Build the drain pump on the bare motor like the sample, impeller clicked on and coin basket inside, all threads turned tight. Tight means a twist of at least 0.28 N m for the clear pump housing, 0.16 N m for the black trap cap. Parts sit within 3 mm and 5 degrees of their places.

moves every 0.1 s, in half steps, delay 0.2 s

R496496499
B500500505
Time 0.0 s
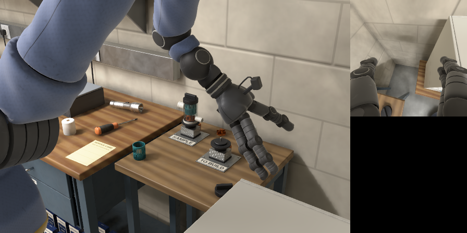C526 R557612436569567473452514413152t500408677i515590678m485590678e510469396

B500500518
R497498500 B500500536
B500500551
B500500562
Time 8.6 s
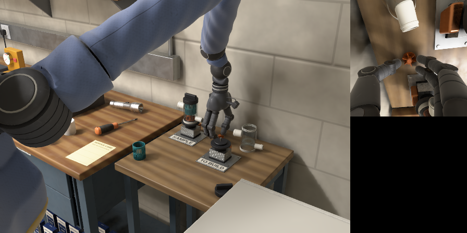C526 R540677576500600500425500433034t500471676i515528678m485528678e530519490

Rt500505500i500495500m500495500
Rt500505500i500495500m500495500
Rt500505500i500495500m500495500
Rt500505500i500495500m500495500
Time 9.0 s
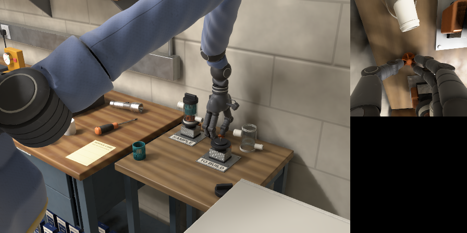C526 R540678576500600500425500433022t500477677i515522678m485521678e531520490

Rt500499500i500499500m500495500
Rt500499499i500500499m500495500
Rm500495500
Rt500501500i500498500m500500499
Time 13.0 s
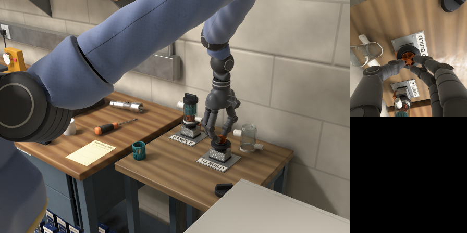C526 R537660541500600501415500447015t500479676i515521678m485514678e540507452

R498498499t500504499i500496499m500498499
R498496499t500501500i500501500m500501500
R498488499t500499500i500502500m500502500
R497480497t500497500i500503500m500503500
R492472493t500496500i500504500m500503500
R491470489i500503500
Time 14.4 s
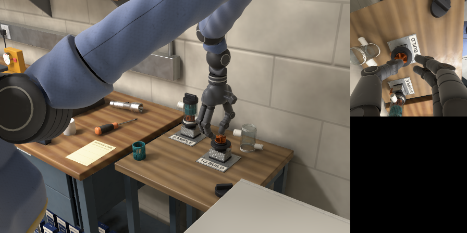C526 R533654536500600501415500447025t500476677i515524678m485523678e540504445

R497522497
R497528497499500502500
R497530497
R495532496t500498503
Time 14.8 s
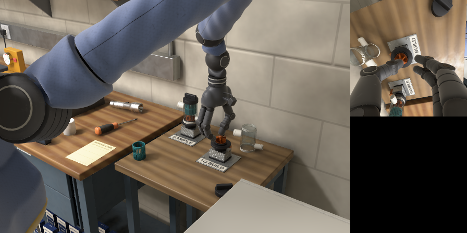C526 R533656536501600501415502447025t500476675i515524678m485523678e540505446

Rt500497504
R494528495t500495505
R492518493
R492508493t500493505
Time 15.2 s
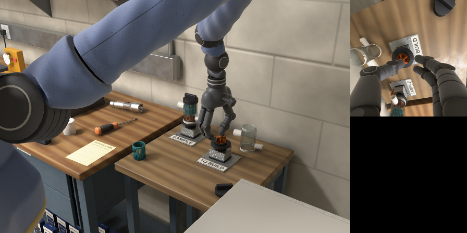C526 R534656536503600503415504448023t500478674i515524678m485523678e540505446

R493496496
R494488498t500494503
R496488499t500494502
R497490497t500500499
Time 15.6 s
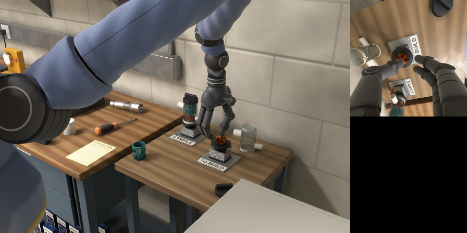C526 R533655536502600502415503447025t500476677i515524678m485523678e540504446

Rt500503498
hold
hold
hold
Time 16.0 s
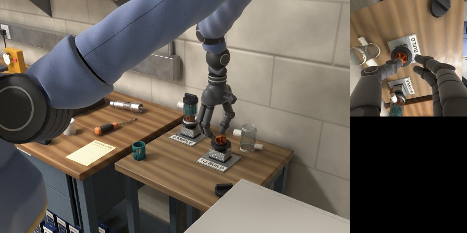C526 R533654536500600501415501447028t500473678i515524678m485523678e540504445

R498498499
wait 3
R503488500t500493500i500508500m500508500
R512478508500498500500t500484500i500516500m500517500
R536476523500490500500t500482500i500518500m500519500
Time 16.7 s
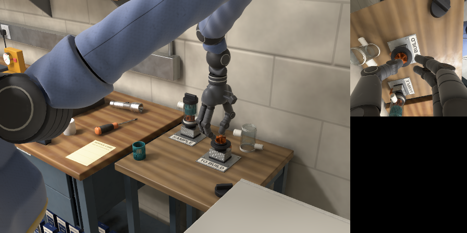C526 R533654536500600501415500447026t500474677i515524678m485523678e540504445

R558482537500482500500
R585488552500474500500
R597494559498468499500
R597500559500468497500
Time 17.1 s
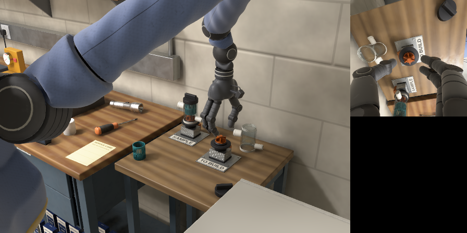C526 R540650540500600501419500442061t500457677i515541678m485541678e539503447

R588502554501472498500
R567506539501480498500
R540508524501488498500
R516504509
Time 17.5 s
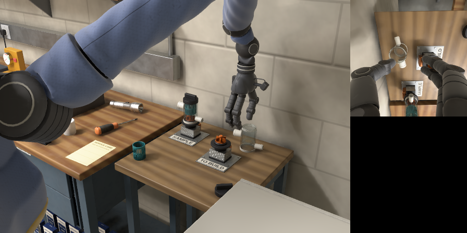C526 R561650552499600499433499425065t500455677i515543678m485543678e536504460

R504500501
hold
R497496497501500498500
R496498499501498498500
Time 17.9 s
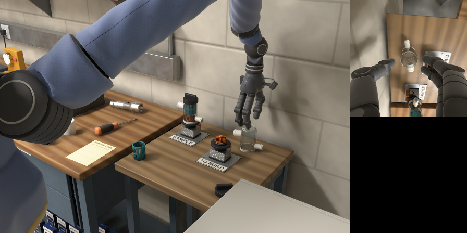C526 R567652556500600499438499422065t500455677i515543678m485543678e535506464

R497508500501490498500
R496522502501484498500
R497536500500488500500
R496544499t500505500i500496500m500496500
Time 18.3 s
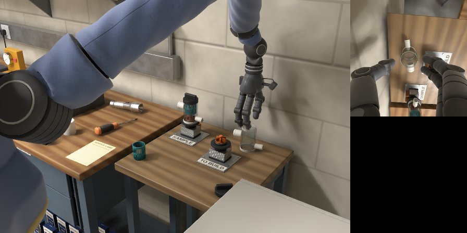C526 R566653556501600500441501419065t500455677i515543678m485543678e535506466

R497540497i500495500m500495500
R497526497503500500500t500506500i500495500m500495500
R497510497t500506500i500495500m500495500
Rt500506500i500495500m500495500
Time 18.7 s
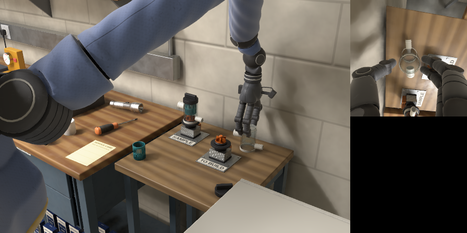C526 R566662556500600500444500417059t500459677i515540678m485541678e537510468

Rt500506500i500494500m500495500
R497496500t500502499i500499500m500499500
Rt500508498i500495499m500495499
Rt500515495i500490497m500490497
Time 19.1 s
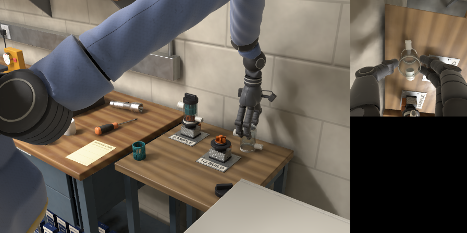C526 R566663556500600501444501417050t500464677i515536679m485536678e537511468

Rt500520494i500485496m500486497
Rt500518495
Rt500518495m500486497
hold
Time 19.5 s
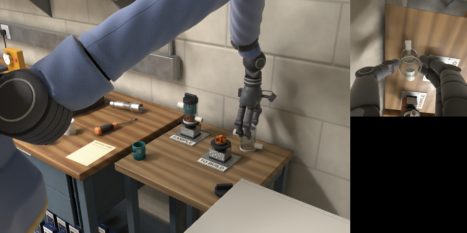C526 R566664556500600501444501417047t500466676i515535678m485536678e537511468

hold
R497494497
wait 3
R497478500500492500500
R496460499500480500500
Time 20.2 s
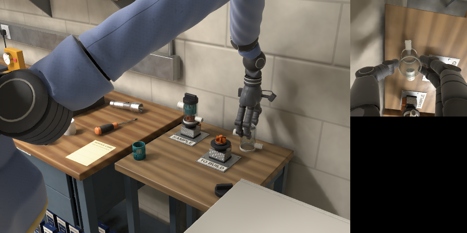C526 R566663556500600501444501417047t500466676i515535678m485536678e537511467

R493438496498454499500
R488428490498428499500
R479424487498410499500
R470430482500402500500
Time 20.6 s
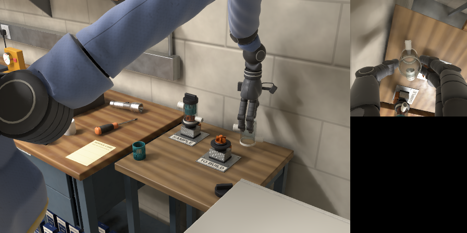C526 R566655556500600501465501406047t500466676i515535678m485536678e534506467

R463440479500400500500
R457448473500398500500
R452456470498398499500
R448462468498396499500
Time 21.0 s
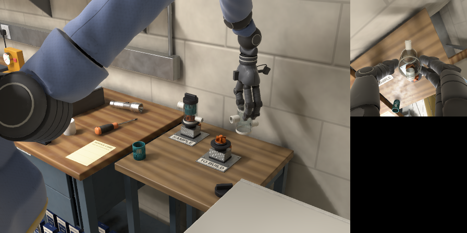C526 R559642552501600501534501406047t500466676i515535678m485536678e523490465

R445468466498398499500e462462491
R442474463499400502500e489478470
R442484460499404502500e523500449
R442496460499412502500e548522441
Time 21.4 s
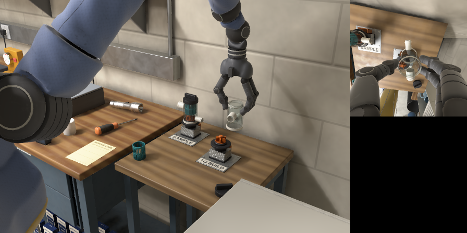C526 R549635546501600501589499454047t500466676i515535678m485536678e511478463

R454510471500434500500e555534455
R472518484498458499500e545536481
R484512494498478499500e528526498
R491502498499492502500e513516503
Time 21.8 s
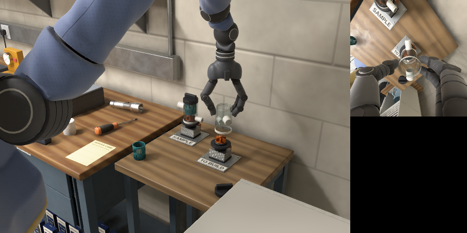C526 R539636539501600502600499508047t500466676i515535678m485536678e517479451

hold
R497494497
hold
hold
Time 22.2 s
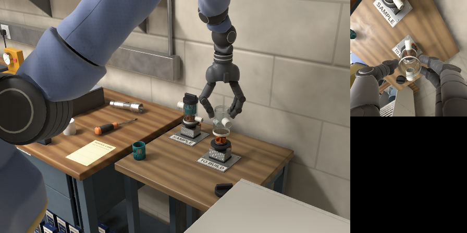C526 R538637539500600501599500514047t500466676i515535678m485536678e520481450

R498498499
R498500499
hold
hold
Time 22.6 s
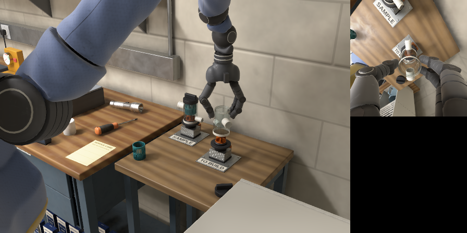C526 R538637539500600501599500514047t500466676i515535678m485536678e520482450

hold
R496510499497500497500e519522511
R493524502495498496500e537542516
R496532502e547554509
R500532500e548554499
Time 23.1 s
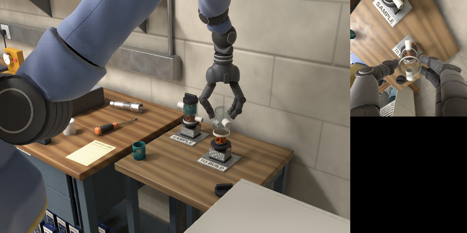C526 R537639539501600500599499514047t500466676i515535678m485536678e524485452

R500524497e534542500
R497514497e519524506
R493504499
R496500499
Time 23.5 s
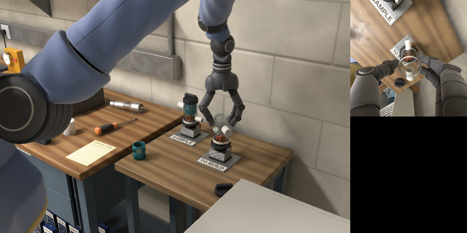C526 R538646539501600499599499515047t500466676i515535678m485536678e530492451

R498498499501500498500
hold
hold
R498498499500514500500
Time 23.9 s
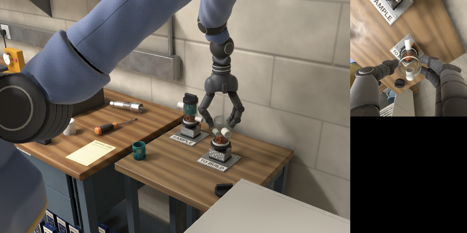C526 R537647539502600499599498515047t500466676i515535678m485536678e530493451

R497498500500530500500
R497500500500552500500
R498500499501572498500
R498498499501590498500
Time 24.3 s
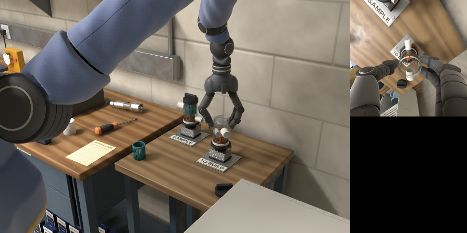C526 R537647539501600499600499505047t500466676i515535678m485536678e531494451

R498498499500600500500
R500500497500604500500
R500498497500602500500
R500498497500604500500
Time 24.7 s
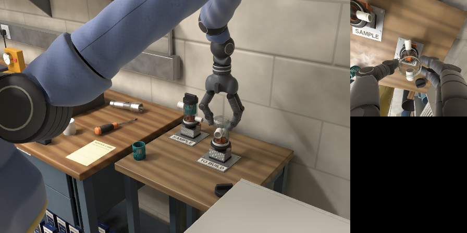C526 R537647540501600499585499447047t500466676i515535678m485536678e536499448

R498498496500604500500
R498498496500604500500
R498498496500604500500e529546485
R498498496500596500500
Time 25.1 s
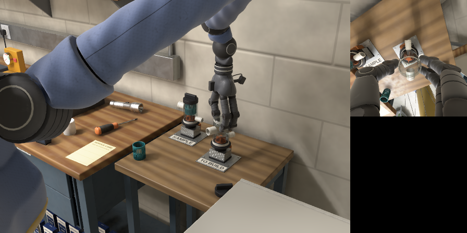C526 R538647540499600499527499404047t500466676i515535678m485535678e542506444

R497498495500586500500
R497498495500572500500
R497498495500560500500
R495498496500546500500
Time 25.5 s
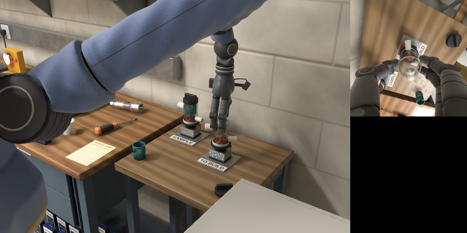C526 R538648539498600500453499412047t500465676i515534678m485535678e547515440

R495498496498536499500
R495498496498528499500
R495498496500520500500
R495496496500514500500
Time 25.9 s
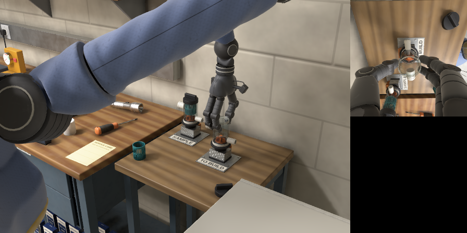C526 R538648539498600500430499429047t500465676i515534678m485535678e548517439

hold
hold
R497496497500500500500
hold
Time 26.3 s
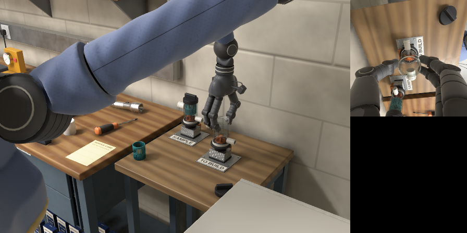C526 R538648539499600500424499435047t500465676i515534678m485535678e549517439

hold
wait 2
R497496497500500500500
hold
hold
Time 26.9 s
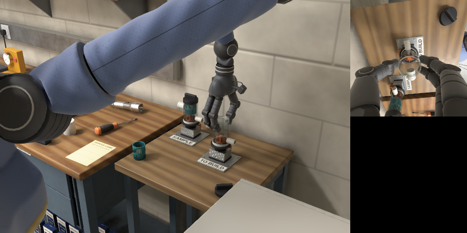C526 R538648539499600500425499434047t500465676i515534678m485535678e549517439

hold
Rt500512497i500491498m500491498
Rt500503500i500498500m500498500
Rt500499500i500501500m500501500
Rt500498500i500502500m500502500
R498498499t500497500i500504500m500504500
Rt500495500i500505500m500505500
hold
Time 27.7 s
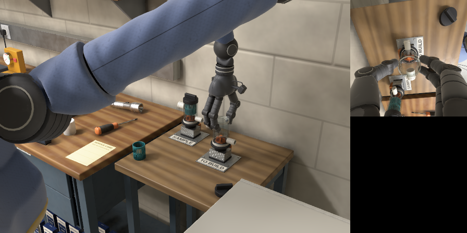C526 R538647539499600500425499434051t500463677i515536678m485537678e548517439

Rm500501500
R496492499500502500500
R496478499500506500500
R494460498t500502500i500499500
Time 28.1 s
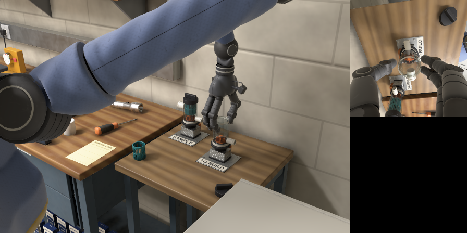C526 R538648539499600500425499434059t500458677i515540678m485541678e548517439

R494444498t500507498i500495499m500496499
R489438498t500502500i500499500m500499500
R467450501i500499500m500499500
R441468502
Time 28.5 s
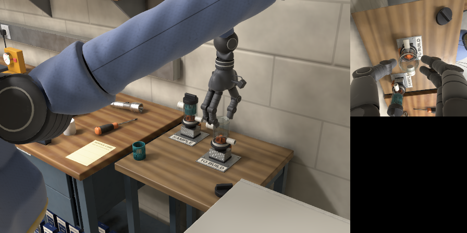C526 R538641539498600501423499436056t500460676i515539678m485540678e547514437

R411488502m500499500
R391502504500498500500
R384512506
R383518505500498500500
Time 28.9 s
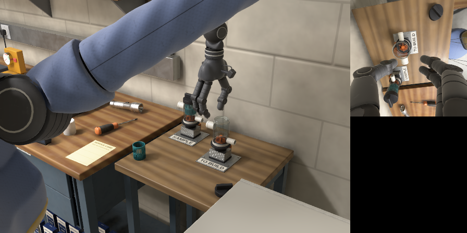C526 R527634540499600500423499436055t500460677i515538678m485539678e544509438

R383524505e486498559
R384530506
R385536504
R388538504502498501500
